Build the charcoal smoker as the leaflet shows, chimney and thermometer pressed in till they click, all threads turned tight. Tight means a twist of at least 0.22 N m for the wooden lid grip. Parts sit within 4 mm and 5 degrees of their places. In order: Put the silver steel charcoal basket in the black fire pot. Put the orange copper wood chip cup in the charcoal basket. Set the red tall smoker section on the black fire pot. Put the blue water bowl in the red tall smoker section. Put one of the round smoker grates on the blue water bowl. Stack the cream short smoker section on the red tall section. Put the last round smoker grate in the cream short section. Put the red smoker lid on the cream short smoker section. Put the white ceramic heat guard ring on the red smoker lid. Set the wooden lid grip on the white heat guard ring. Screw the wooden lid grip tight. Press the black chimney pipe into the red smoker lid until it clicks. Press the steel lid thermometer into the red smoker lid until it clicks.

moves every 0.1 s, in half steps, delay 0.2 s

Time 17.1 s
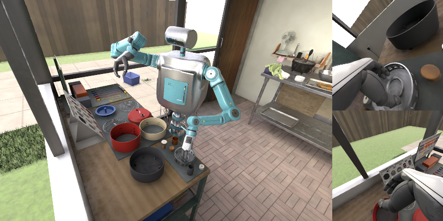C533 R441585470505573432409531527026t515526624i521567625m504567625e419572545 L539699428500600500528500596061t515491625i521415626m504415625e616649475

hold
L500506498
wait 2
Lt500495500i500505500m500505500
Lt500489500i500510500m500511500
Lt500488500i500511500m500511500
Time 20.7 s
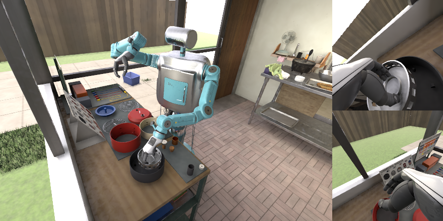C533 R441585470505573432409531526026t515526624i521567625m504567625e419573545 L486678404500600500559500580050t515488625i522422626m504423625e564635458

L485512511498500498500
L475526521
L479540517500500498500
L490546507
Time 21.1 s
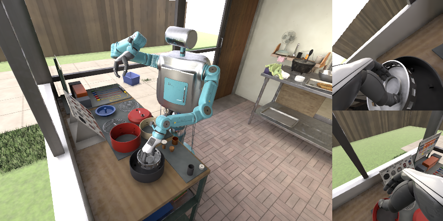C533 R441585470505573432409531527026t515526624i521567625m504567625e419573545 L485680404500600500559500580050t515488625i522422626m504423625e563636459

L498544502
L500534502
L500524502
L500520502
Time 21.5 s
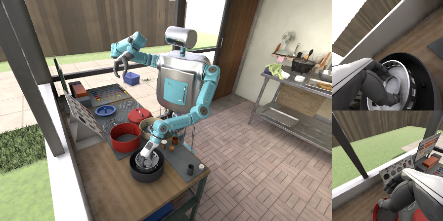C533 R441585470505573432409531527026t515526624i521567625m504567625e419573545 L482690406502600500559499580050t515488625i522422626m504423625e559638462

L500516500
L500514500
L500512500t503472494i498518496
L500512500
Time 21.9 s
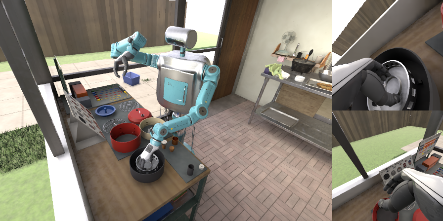C533 R441585470505573432409531527026t515526624i521567625m504567625e419573545 L482695407501600500559499580050t515488625i522422626m504423625e558639463

hold
hold
hold
L500502500500496500500t501486499i500509499m501505499
L500502500500492500500t500499500i500500501m500501500
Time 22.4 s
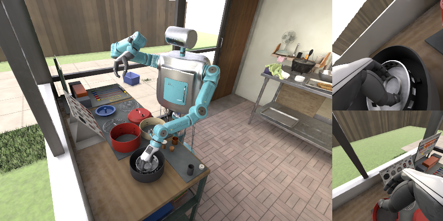C533 R441585470505573432409531526026t515526624i521567625m504567625e419573545 L482697407501600500560500580050t516488624i520422625m504423625e557639464

L502502500500490498500t500501500i500499500m500499500
L502498500500490498500t501501500i500498500m500498500
L502478502t501501500i500498500m500498500
L500452502t501502500i500498500m500497500e513486485
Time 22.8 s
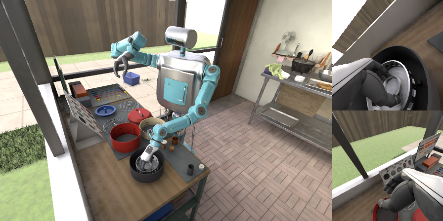C533 R441585471505573432409531526026t515526624i521567625m504567625e419573545 L482697406501600499555500583054t515490625i521421626m504422626e557639465

L500436500502500502500t500503500i500495500m500494500
L502430502504498504500t499502500
L511428511506496508500
L525426521507492512500t499499500
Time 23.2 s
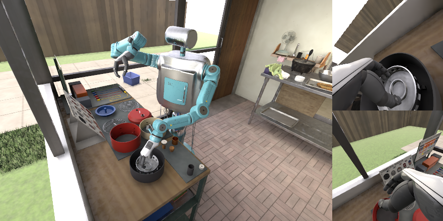C533 R441585471505573432409531526026t515526624i521567625m504567625e419572545 L482689407501600499554500584059t516492625i521418626m504418626e559637462

L546442540511490517500t500499500
L563460559513490519500
L576482572513490519500
L582500576511490519500
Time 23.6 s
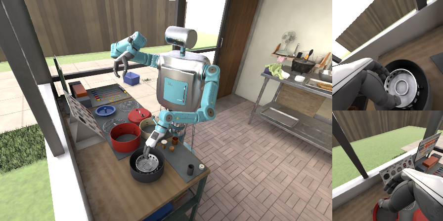C533 R441585470505573432409531526026t515526624i521567625m504567625e419572545 L488674413490599505549500587062t515492625i521415626m504415626e569639460

L584514578511490521500e614540538
L584522578513490521500
L582528578513490521500
L582530578511490523500
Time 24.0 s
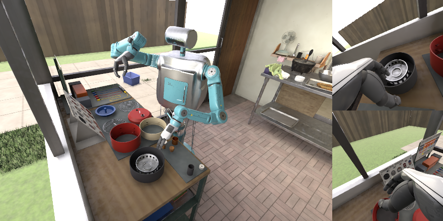C533 R441585470505573432409531526026t515526624i521567625m504567625e419573545 L502673427477597510543501590062t515492625i521415626m504415626e591649466

L582532578509490522500
L580534576509490520500
L574536570509490520500
L565536563507492518500
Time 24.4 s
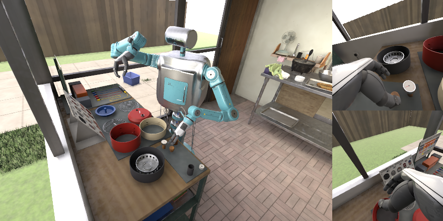C533 R441585471505573432409531526026t515526624i521567625m504567625e419573545 L521679446459590515535501594062t515492625i521415626m504415626e616653480

L550538549505494516500
L534536534505496512500
L519524517
hold
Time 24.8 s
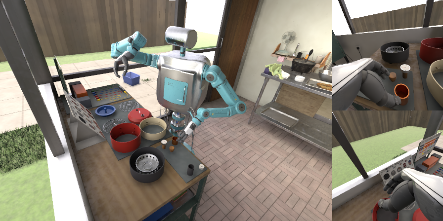C533 R441585471505573432409531526026t515526624i521567625m504567625e419573545 L532685457447584516530501595062t515492625i521415626m504415626e635649497

hold
hold
L484508503500498500500
L470516506e470532506
L466524508e468532506
